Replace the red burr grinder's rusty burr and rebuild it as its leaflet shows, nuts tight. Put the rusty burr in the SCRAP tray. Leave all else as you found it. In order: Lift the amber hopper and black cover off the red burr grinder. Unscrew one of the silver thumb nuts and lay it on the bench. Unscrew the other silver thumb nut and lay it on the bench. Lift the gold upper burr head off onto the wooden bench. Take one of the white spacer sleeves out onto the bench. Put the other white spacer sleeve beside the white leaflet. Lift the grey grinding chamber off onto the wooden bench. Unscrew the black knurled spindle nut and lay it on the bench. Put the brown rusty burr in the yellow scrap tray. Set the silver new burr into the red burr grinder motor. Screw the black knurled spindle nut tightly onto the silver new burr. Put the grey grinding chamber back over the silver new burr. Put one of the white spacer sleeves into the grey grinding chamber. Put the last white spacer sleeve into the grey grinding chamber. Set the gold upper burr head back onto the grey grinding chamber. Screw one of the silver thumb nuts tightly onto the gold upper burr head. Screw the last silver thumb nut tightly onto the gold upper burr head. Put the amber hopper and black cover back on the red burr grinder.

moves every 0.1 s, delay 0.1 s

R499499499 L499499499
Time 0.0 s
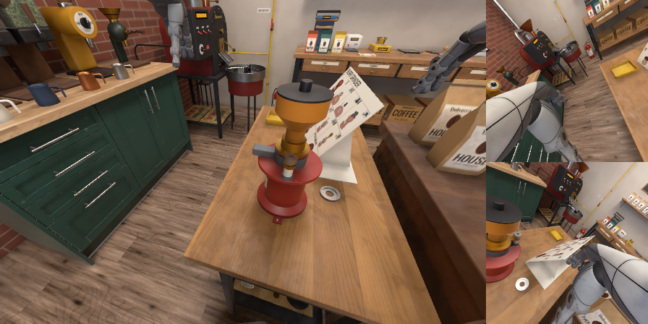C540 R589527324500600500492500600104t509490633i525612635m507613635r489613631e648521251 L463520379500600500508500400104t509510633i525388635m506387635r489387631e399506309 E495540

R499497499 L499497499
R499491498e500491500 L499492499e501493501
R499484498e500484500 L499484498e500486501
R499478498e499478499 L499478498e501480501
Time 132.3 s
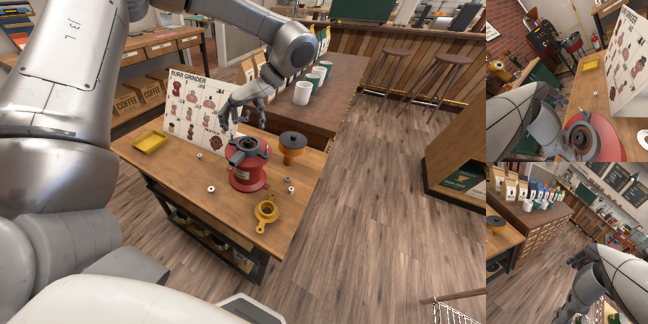C545 R625525268500600500542500591104t509490633i525612635m507613635r489613631e639519176 L502576363499600501600501507092t510503634i526395636m507395635r489457571e453495344 E525545

L501533499
L499528499500499499500
L499518499
L499509499
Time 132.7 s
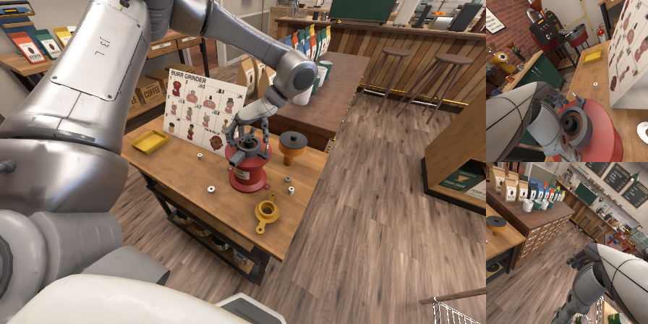C545 R625525268500600500542500591104t509490633i525612635m507613635r489613631e640519176 L505589362499600500599501512092t510503634i526395636m507395635r489457571e458502347 E525545

hold
hold
hold
hold
hold
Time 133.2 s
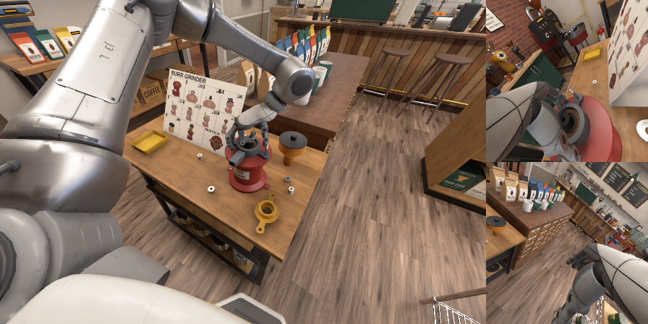C545 R625525268500600500542500591104t509490633i525612635m507613635r489613631e640519176 L505591362500600500599500512092t510503634i526395636m507395635r489457571e458503348 E525545

L498499499
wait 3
Lt501497500i500503500m500503500
Lt501495500i500505500m500505500
Lm500505500
Lt501495500i500504500m500505500
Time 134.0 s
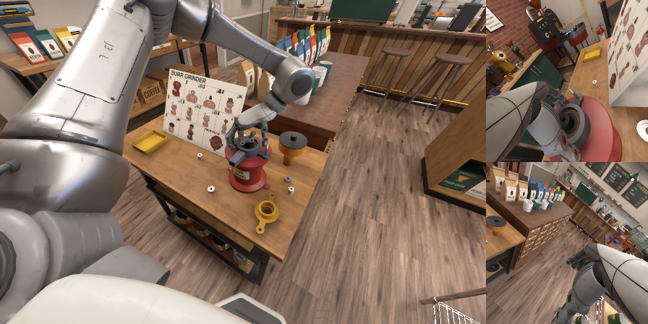C545 R625525268500600500542500591104t509490633i525612635m507613635r489613631e640519176 L505591362500600500599500512086t510500634i526398636m507398635r489457571e457503348 E525545

Lt501495500i500504500m500505500
Lt501495500i500505500m500505500
Lt501495500i500504500m500505500
Lt500499500i500499500m500501500
Lt501486500i500506500m500506499r500500499
Lt502472498i499513500m500513498r500500497
Lt503462494i499519499m500519497
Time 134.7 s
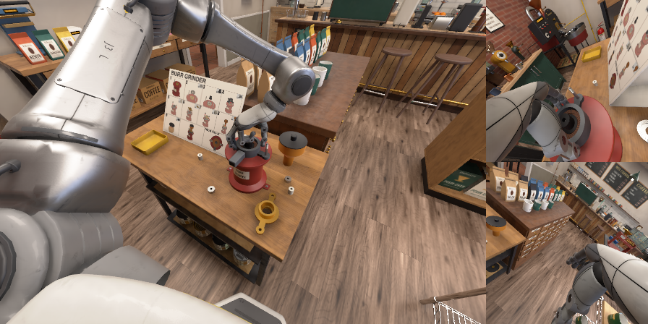C545 R625525268500600500542500591104t509490633i525612635m507613635r489613631e640519176 L505591362500600500599500512074t511494634i526404635m507404635r489457571e458503348 E525545

Lt502463494r500500497
L498495500t503462494i498520499m500520497r500500497
L498488500t503462494r500500497
L498481499t503462494r500499497e500490495
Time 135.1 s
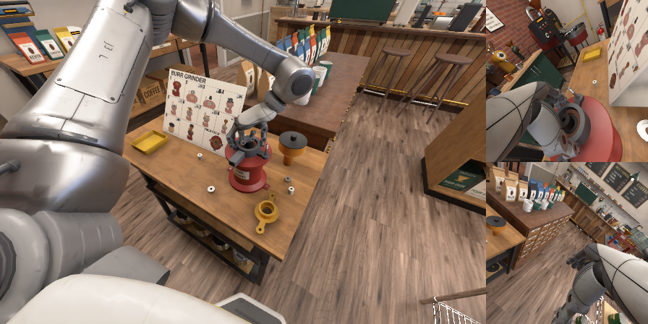C545 R625525268500600500542500591104t509490633i525612635m507613635r489613631e640519176 L505591362500600500599500512071t512492634i526405635m507404635r489457567e457503348 E525545

L498476499t503462493r500499497e499488494
L499473500t503461493r500499497e498488494
L499472500t503461493r500499497e498488493
L497472500500501500500t503462493
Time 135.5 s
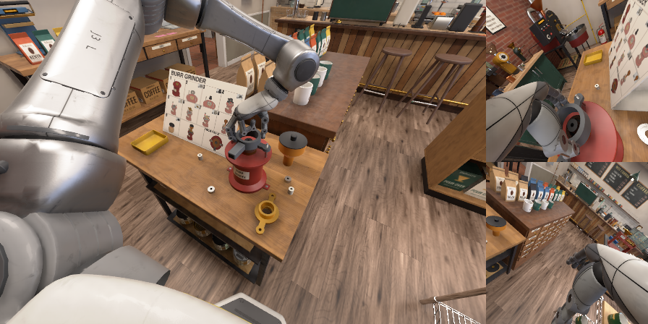C545 R625525268500600500542500591104t509490633i525612635m507613635r489613631e640519176 L505582362500600500599500512071t512492634i526405636m507405635r489455563e456498346 E525545

L495474499500502500500t502462494r500499499
L486480501500510500500t502462494r500499499
L470487503500521500500t502462494r500499499
L454492505500532500500t502462493
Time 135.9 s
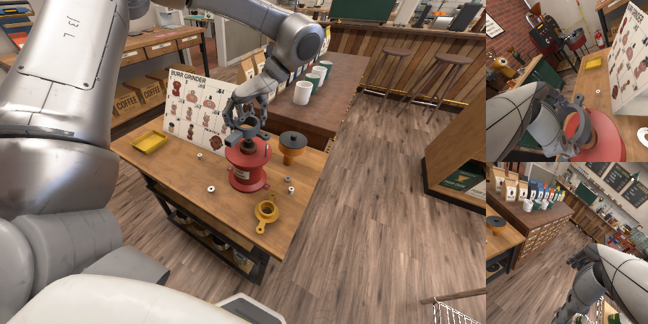C545 R625525268500600500542500591104t509490633i525612635m507613635r489613631e640519176 L502571362500600500600500506071t512492634i526405636m507405635r489454561e451492342 E525545

L442496506500541501500t502462493e435492484
L439504506500546501500t502462493e425499479
L441516506500548500500t502462494e419512476
L450531505500544500500t502462494
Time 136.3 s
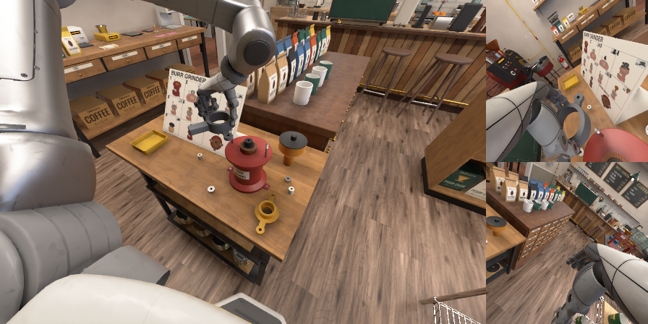C545 R625524268500600500542500591104t509490633i525612635m507613635r489613631e640519176 L477571366501600500581499442071t512492634i526405636m507405635r489454560e414492333 E525545

L463546504501538501500t502462494
L478556502501531501500t502462493
L490560500500524500500t502462493e487522504
L496561499500519500500t502462494
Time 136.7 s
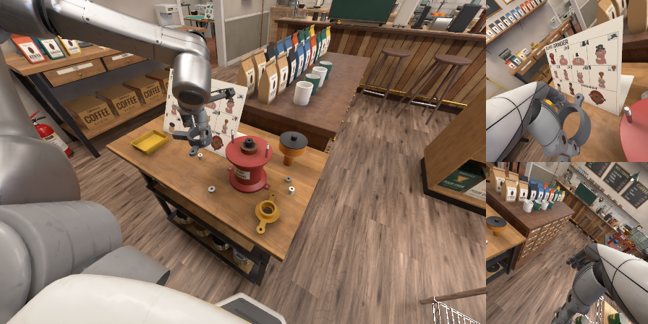C545 R625524268500600500542500591104t509490633i525612635m507613635r489613631e641519176 L464593368500600499540500408071t512492634i526405636m507405635r489454560e398504330 E525545

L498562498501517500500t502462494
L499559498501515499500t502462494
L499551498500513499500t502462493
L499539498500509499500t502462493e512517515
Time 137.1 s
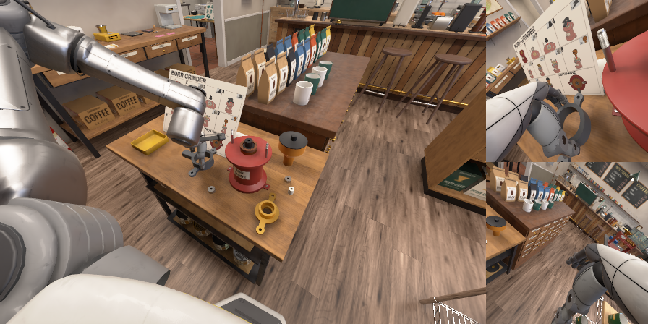C545 R625525268500600500542500591104t509490633i525612635m507613635r489613631e640519176 L463616368499600500519500402071t512492634i526405636m507405635r489454560e400511336 E525545

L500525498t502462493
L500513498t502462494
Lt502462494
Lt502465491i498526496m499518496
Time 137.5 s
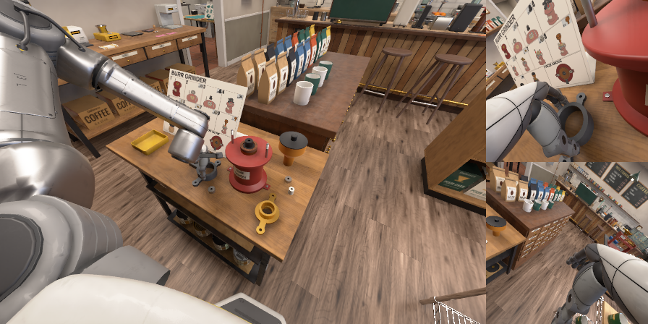C545 R625525268500600500542500591104t509490633i525612635m507613635r489613631e640519176 L463629367500600500511499401036t515470632i525417635m507419633r489454560e403517341 E525545

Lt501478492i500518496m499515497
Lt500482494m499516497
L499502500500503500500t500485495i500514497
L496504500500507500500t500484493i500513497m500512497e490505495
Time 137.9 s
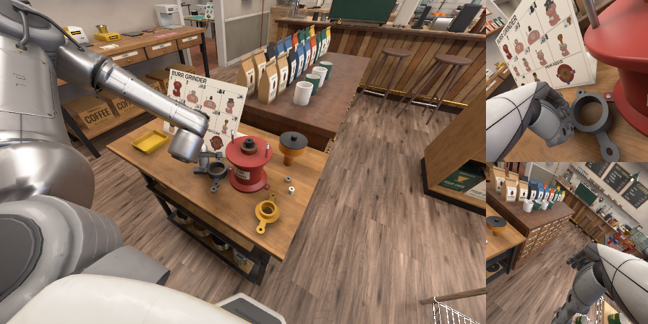C545 R625525268500600500542500591104t509490633i525612635m507613635r489613631e640519176 L463628368500600500511500401013t518458630i524429634m506428632r489454560e403517340 E525545

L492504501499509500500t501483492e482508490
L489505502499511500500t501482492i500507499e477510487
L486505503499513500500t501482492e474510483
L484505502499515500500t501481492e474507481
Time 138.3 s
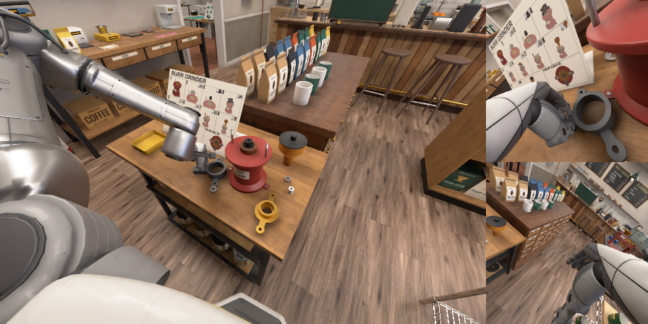C545 R625525268500600500542500591104t509490633i525612635m507613635r489613631e640519177 L459628369500600500496500400011t517460631i525434633m507431633r489454560e392519334 E525545

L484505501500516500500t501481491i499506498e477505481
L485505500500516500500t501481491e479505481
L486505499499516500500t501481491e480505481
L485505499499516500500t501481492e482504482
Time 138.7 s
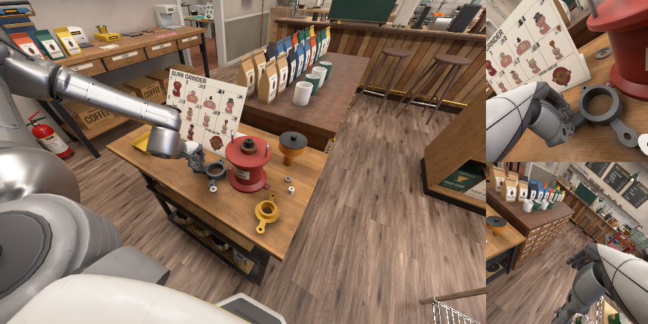C545 R625525268500600500542500591104t509490633i525612635m507613635r489613631e640519177 L455627370500600501476501403011t517460631i525433633m506431633r489454560e385520327 E525545

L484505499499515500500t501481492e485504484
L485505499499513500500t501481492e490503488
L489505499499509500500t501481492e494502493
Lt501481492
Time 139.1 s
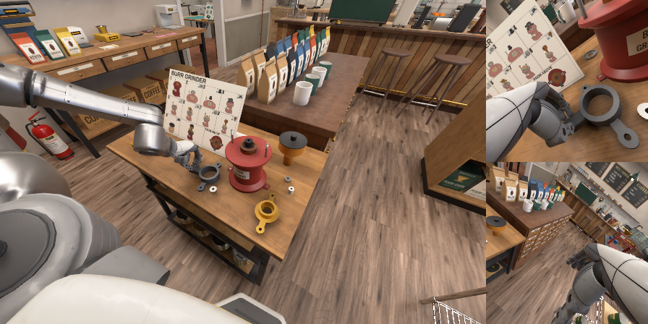C545 R625525268500600500542500591104t509490633i525612635m507613635r489613631e640519177 L449627370500600501453501412011t517459631i525433633m507431633r489454560e377521319 E525545

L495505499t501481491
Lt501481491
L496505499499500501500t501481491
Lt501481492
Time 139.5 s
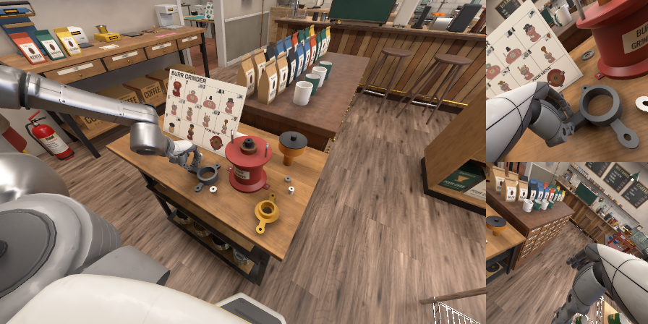C545 R625525268500600500542500591104t509490633i525612635m507613635r489613631e640519177 L449627370501600501452501413012t517459631i525433633m507431633r489454560e377521318 E525545

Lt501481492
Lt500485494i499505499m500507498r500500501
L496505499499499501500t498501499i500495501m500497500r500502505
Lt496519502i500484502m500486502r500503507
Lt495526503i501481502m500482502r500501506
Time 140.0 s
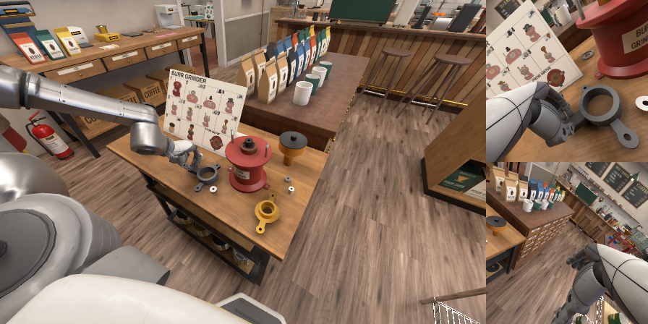C545 R625525268500600500542500591104t509490633i525612635m507613635r489613631e640519177 L449627370501600501452501412012t517459631i525432633m507430633r489454562e377521318 E525545

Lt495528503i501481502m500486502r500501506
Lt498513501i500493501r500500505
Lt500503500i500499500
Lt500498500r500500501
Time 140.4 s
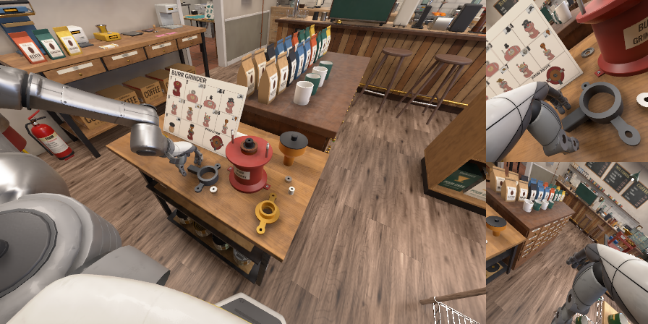C545 R625524268500600500542500591104t509490633i525612635m507613635r489613631e640519176 L448629370500600500452500412060t512488634i526411636m507413635r489456570e377522318 E525545

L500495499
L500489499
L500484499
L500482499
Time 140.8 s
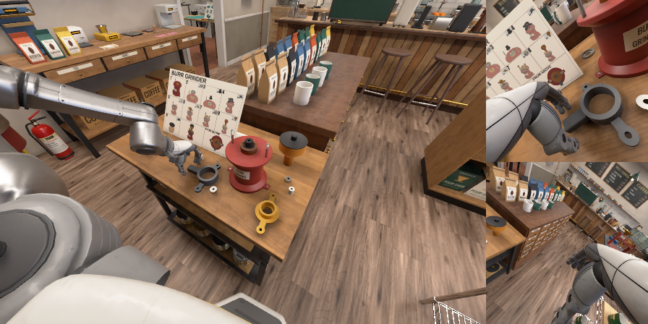C545 R625525268500600500542500591104t509490633i525612635m507613635r489613631e640519176 L448627370500600500452500412057t513486634i526413635m507412635r489456571e376521317 E525545

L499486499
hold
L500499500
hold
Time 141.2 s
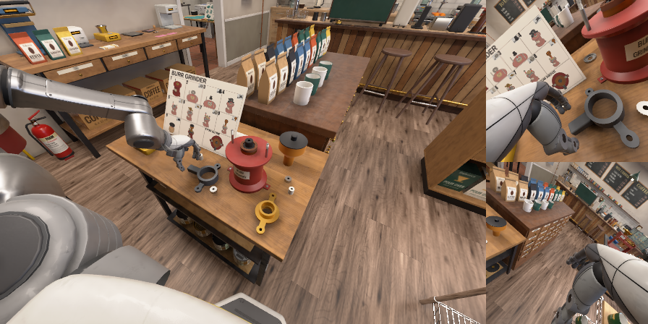C545 R625524268500600500542500591104t509490633i525612635m507613635r489613631e640519176 L448621370500600500452500412057t513486634i526413635m507412635r489456571e374520314 E525545

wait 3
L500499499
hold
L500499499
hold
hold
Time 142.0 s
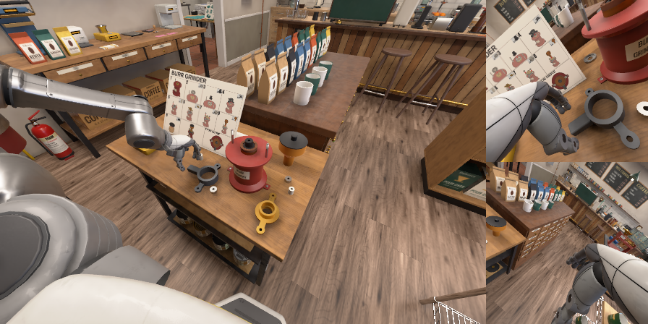C545 R625525268500600500542500591104t509490633i525612635m507613635r489613631e640519176 L448621370500600500452500412057t513486634i526413635m507412635r489456571e374520314 E525545

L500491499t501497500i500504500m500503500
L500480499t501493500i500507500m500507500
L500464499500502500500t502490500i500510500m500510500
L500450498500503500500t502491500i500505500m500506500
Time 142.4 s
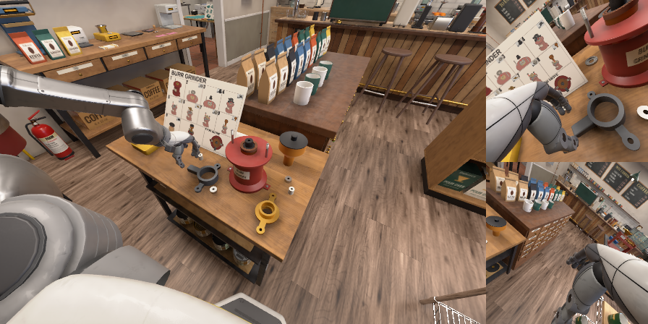C545 R625525268500600500542500591104t509490633i525612635m507613635r489613631e640519176 L448613370499600500451500413044t514480634i526420635m507419635r489456571e371520309 E525545

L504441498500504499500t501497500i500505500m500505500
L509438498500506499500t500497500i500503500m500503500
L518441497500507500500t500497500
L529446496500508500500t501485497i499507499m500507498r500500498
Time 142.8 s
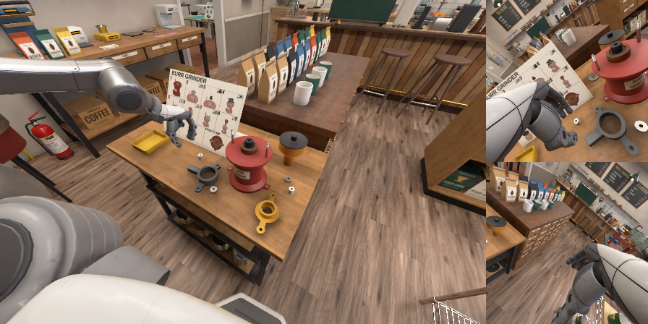C545 R625524268500600500542500591104t509490633i525612635m507613635r489613631e641519177 L451590370500600500446500416034t514475634i526424635m507424635r489456571e368520302 E525545

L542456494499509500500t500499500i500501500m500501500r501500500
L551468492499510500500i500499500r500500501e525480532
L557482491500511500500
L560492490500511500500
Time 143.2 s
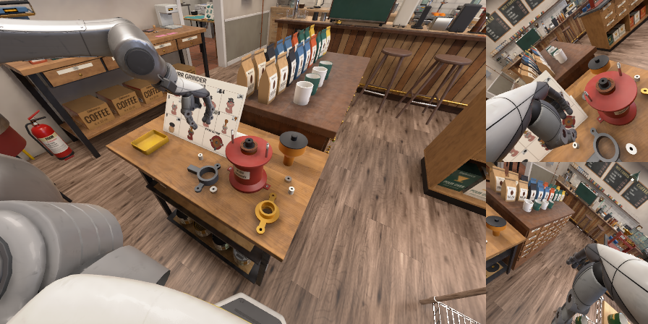C545 R625524268500600500542500591104t509490633i525612635m507613635r489613631e640519176 L474573366499600500433500426031t515472634i526426635m507426635r489456571e378512314 E525545

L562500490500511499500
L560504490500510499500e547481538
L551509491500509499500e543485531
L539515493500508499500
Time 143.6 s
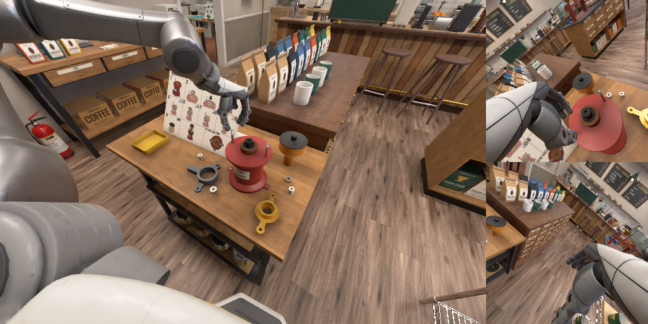C545 R625525268500600500542500591104t509490633i525612635m507613635r489613631e640519176 L497574363499600500423499436031t515473634i526425635m507426635r489456572e392505327 E525545

L521524496500505499500
L505530498501502499500
L498527499
L498520499500501499500
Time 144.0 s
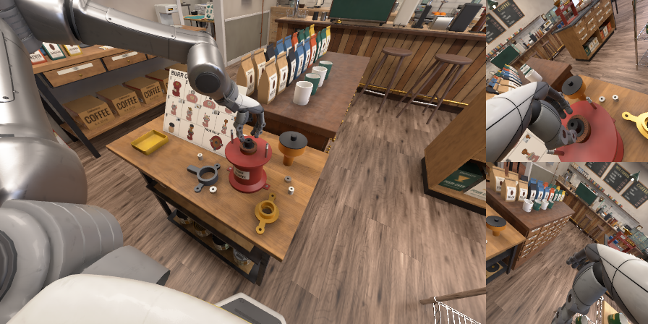C545 R625525268500600500542500591104t509490633i525612635m507613635r489613631e640519176 L505585361499600500419499441031t515473634i526425635m507425635r489456572e403505335 E525545

L499510499
hold
hold
hold
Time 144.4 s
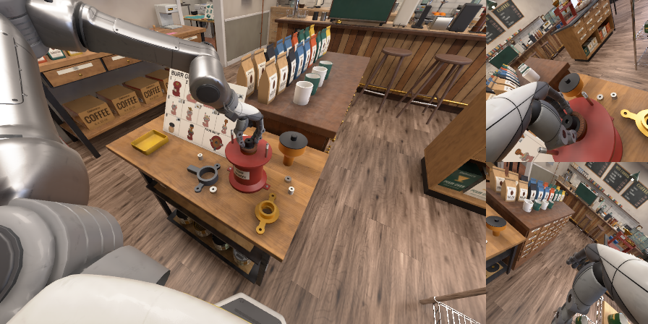C545 R625525268500600500542500591104t509490633i525612635m507613635r489613631e640519176 L505589361500600500419499442031t515473634i526425635m507425635r489456572e404507336 E525545

hold
L499500500
hold
L499500500
L498500500
hold
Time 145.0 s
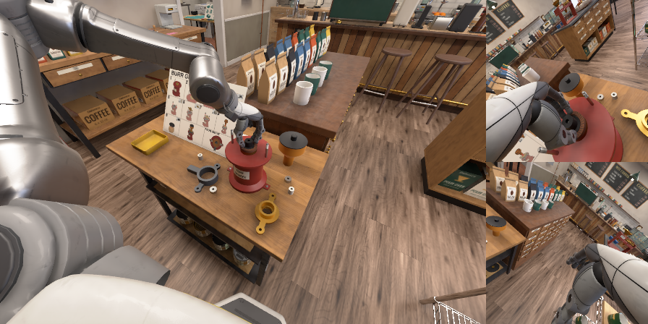C545 R625525268500600500542500591104t509490633i525612635m507613635r489613631e640519176 L505589362500600500419500442031t515473634i526425635m507425635r489456572e404507336 E525545

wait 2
Lt501497500i500503500m500503500
Lt501495500i500504500m500504500
Li500504500m500504500
Lt501496500i500504500m500504500
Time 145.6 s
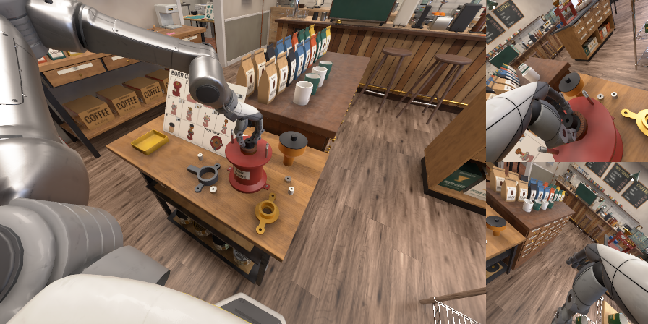C545 R625525268500600500542500591104t509490633i525612635m507613635r489613631e640519176 L505589362500600500419500442025t515469634i526428635m507429635r489456572e404507336 E525545

Lt501497500i500504500m500504500
Lt500501500i500504500m500504500
Lt500499500i500501500m501500500
Lt501486496i499506498m500505498r500500498
Lt503473491i498511496m499511495r500500497
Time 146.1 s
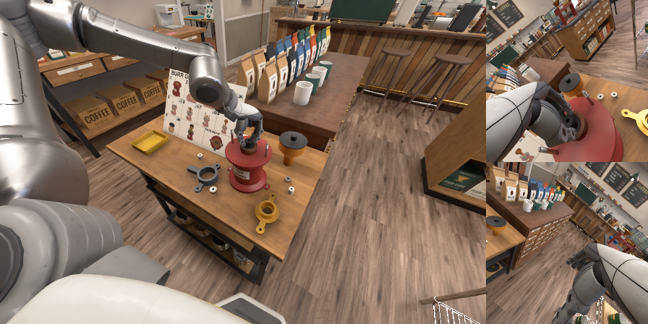C545 R625525268500600500542500591104t509490633i525612635m507613635r489613631e640519176 L505589362500600500419500442021t515469634i526431636m507432635r489456572e404507336 E525545

Lt504465485i497516494m499516492r500500497
L500499499500492500500t504467486m499515493r500500497
L500499499500479500500t504467486i498517494m499515493r500500497
L500499499500465500500t503467486r500500497e524489508
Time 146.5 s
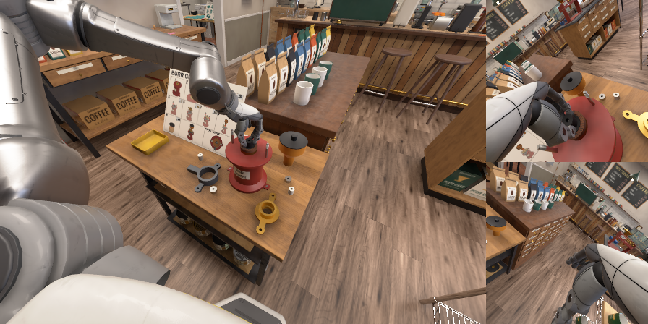C545 R625525268500600500542500591104t509490633i525612635m507613635r489613631e640519176 L505589361500600499425499434017t516465634i525432635m506433635r489456567e405506337 E525545

L501499499500452501500t503468486r500499497
L501499499501445501500t503468486r500499497
L502499500501443501500t503468486r500499497
L502499500501443501500t503467486r500499497
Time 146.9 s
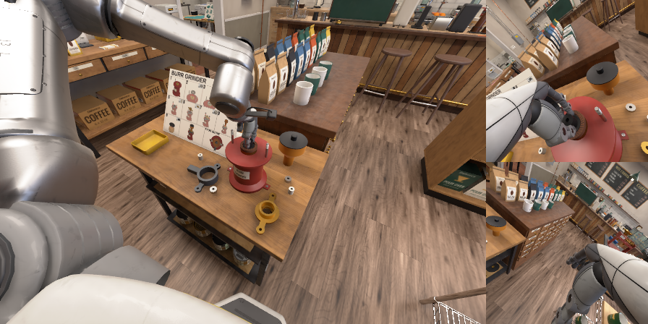C545 R625525268500600500542500591104t509490633i525612635m507613635r489613631e640519176 L505589361500600499487499401016t516465634i527433635m506434634r489455563e419501341 E525545

L501499500501442501500t503467485e561498513
L501499500500442501500t503467485r500499498e556498508
L501499501500442501500t503467485r500499499
L500499501500443501500t503467486
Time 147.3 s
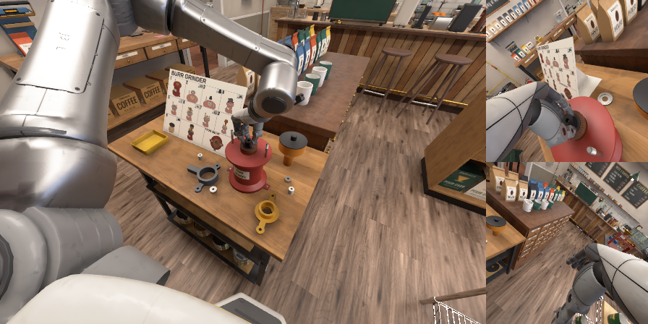C545 R625525268500600500542500591104t509490633i525612635m507613635r489613631e640519176 L505589361501600499568499427016t516465634i527433635m506434634r489454561e443500347 E525545

L500499501500443501500t503467486e527515507
L499499502500443501500t503467486
L499499502500442500500t503467486
L499499501500442500500t503467486i496517494e500517508
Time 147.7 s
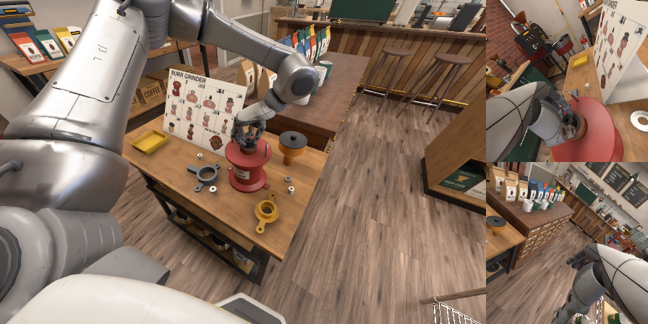C545 R625524268500600500542500591104t509490633i525612635m507613635r489613631e640519176 L505588362500600500599500515016t516465634i527433635m505434635r489454560e454507351 E525545

L498499501500443499500t503468486
L498499501500443499500t503468486
L498499501500442499500t503468486i497518493e476512504
L497499501500442499500t502468486
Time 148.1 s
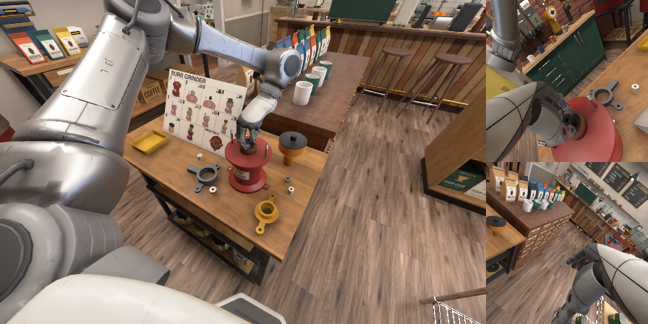C545 R625525268500600500542500591104t509490633i525612635m507613635r489613631e640519176 L505589362500600501562500579016t516465634i525432635m505434635r489454560e450512352 E525545

L497499500500442499500t502468486
L497499500499443499500t502468486
L497499500500442498500t502468486
L497499499500442498500t502468486
